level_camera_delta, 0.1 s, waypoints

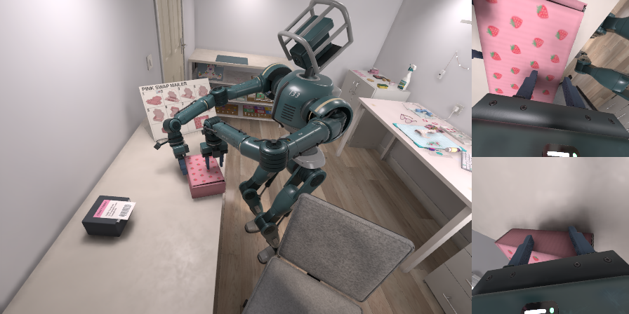R -176 691 774, 26 90 -35, -31 42 85, 69. L -34 646 771, 6 100 2, 94 -6 33, 50. Base. Camera 1551, 6 61 79, 100 -10 0

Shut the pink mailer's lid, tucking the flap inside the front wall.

R500500500500499500500 L501506501502500494499 B500500500
